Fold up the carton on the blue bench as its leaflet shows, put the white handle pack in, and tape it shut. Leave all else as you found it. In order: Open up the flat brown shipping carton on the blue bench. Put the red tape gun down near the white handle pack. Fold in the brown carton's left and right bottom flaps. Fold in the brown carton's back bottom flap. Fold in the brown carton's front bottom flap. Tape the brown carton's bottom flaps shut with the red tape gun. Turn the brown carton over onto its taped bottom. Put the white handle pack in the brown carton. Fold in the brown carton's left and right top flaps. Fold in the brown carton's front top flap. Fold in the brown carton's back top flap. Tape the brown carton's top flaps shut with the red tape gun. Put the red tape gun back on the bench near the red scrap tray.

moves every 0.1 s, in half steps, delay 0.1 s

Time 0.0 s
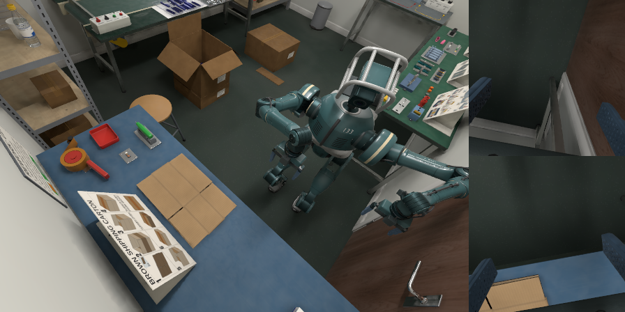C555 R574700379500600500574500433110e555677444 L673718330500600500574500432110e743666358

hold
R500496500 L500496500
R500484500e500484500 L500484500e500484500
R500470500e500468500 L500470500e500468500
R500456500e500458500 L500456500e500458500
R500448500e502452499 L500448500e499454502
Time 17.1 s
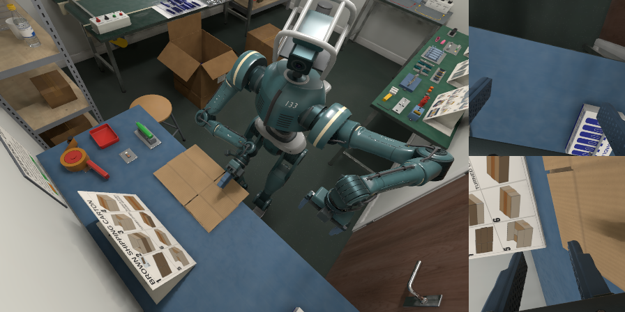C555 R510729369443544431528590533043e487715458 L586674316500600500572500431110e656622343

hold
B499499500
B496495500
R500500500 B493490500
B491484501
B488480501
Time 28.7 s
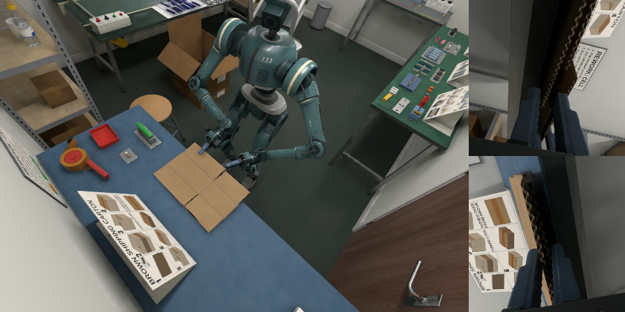C555 R482750425440533427523594523012e471716524 L517753410407505463496400496016e619699410

L470500487
L468502487
L470502487
L470502489
L470502487
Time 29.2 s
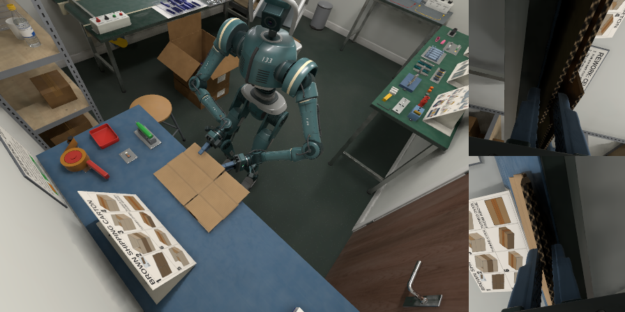C555 R482750425440533427523594523012e471716524 L509753407407505463496400496016e614701410

L472502490
L483500493
L494500498
hold
L500500500500500500484
hold
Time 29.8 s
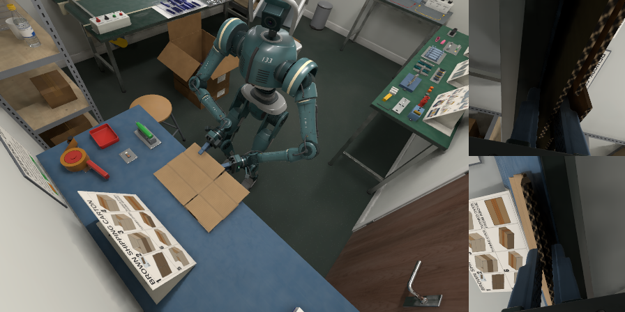C555 R482750425440533427523594523012e471716524 L504754405407505463496400496016e611703410

L500498500
hold
hold
hold
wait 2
R500500500500500500500
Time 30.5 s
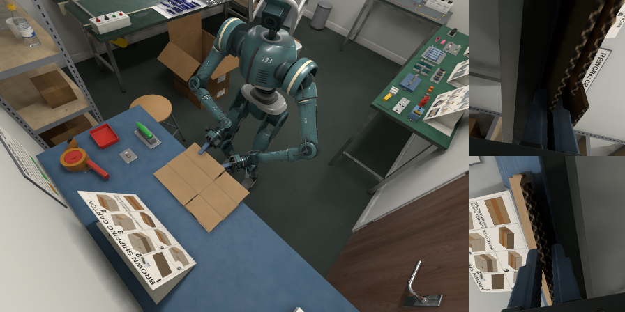C555 R482750425440533427523594523012e471716524 L504754405407505463496400497003e611702410

hold
hold
hold
R500502500503500497534
hold
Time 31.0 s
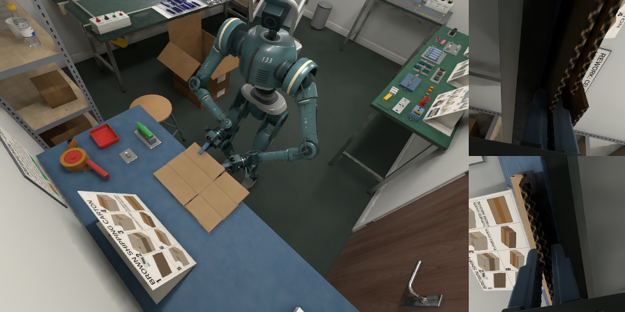C555 R482750425440531426522595522012e471716524 L504754405407505463496400497003e611702410

hold
L500500500
hold
hold
hold
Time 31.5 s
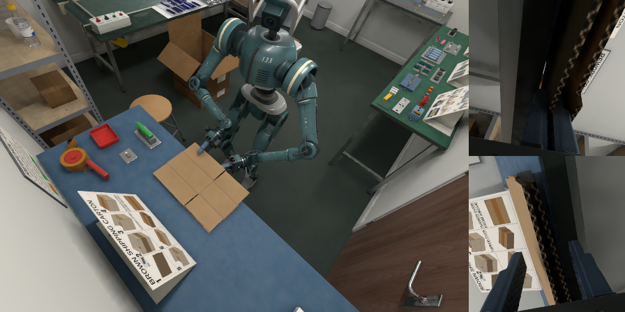C555 R482750425441533427523594524045e471716524 L504753405407505463496400496003e611702410

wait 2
R520492524505500497500
R548478559
R544480556
R520490526
hold
